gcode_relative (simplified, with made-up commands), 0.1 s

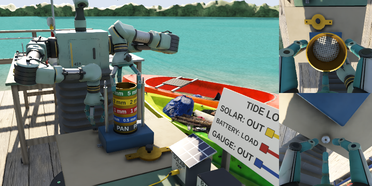R 353 -13 61, 0 0 -100, 6 -100 0, 44, tips 0 -30 147, 26 15 146, -26 15 146. L 490 94 259, 27 0 -96, 48 -87 14, 109, tips 0 67 147, 53 -30 147, -52 -30 147. Base. Camera 1502 -247 579, -88 36 -31, 38 93 0

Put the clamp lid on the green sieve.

T1 G91 G1 X0.0 Y0.0 Z0.0 A0.0 B0.0 C0.0 S44.0
T2 G91 G1 X0.0 Y0.0 Z0.0 A0.0 B0.0 C0.0 S123.1
